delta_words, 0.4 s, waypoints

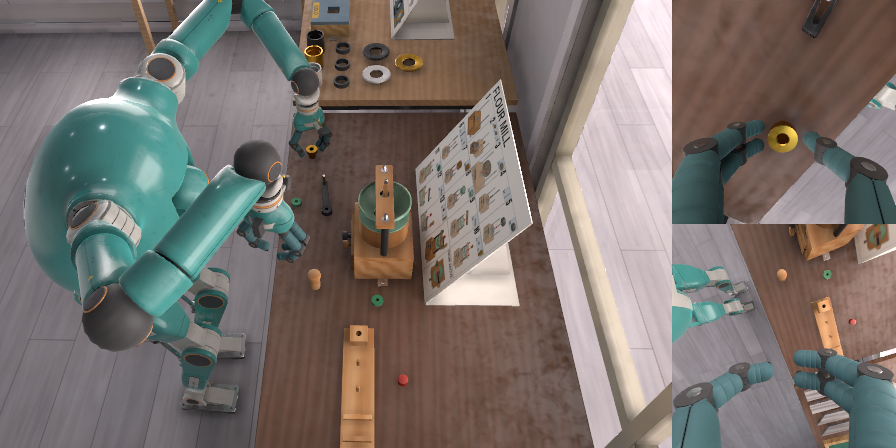R -143 875 627, 0 100 0, 95 0 -33, 19, tips 0 -19 129, 12 17 131, -12 17 130. L -113 1187 1212, 0 100 -1, -86 -1 -50, 42, tips 0 30 145, 12 -29 146, -12 -29 146. Base. Camera 1221, -3 79 62, 100 3 0

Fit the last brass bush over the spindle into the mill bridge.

Rt500500500i500500500m500500500 L right 0 tipaway 0 close 22t500489500i500511500m500511500 B500500500
